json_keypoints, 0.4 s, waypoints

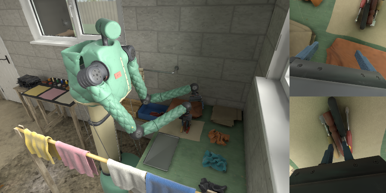R 617 257 849, 0 0 -100, 100 0 0, 27. L 683 470 912, 26 -33 -91, -97 -9 -25, 110. Base. Camera 837 -1029 1974, -37 77 -53, 92 40 -6
{"right": {"points": [616.6, 256.5, 968.9, 593.1, 256.5, 848.9, 640.1, 256.7, 848.9]}, "left": {"points": [652.1, 509.1, 1021.4, 620.7, 463.9, 896.5, 746.2, 475.4, 928.4]}, "base": [0.0, 0.0, 0.000]}

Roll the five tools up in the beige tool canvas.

{"right": {"points": [616.8, 255.3, 991.6, 593.2, 256.3, 871.6, 640.3, 256.5, 871.6]}, "left": {"points": [652.2, 509.1, 1021.2, 620.7, 463.8, 896.3, 746.2, 475.4, 928.2]}, "base": [-0.2, 0.0, 0.000]}
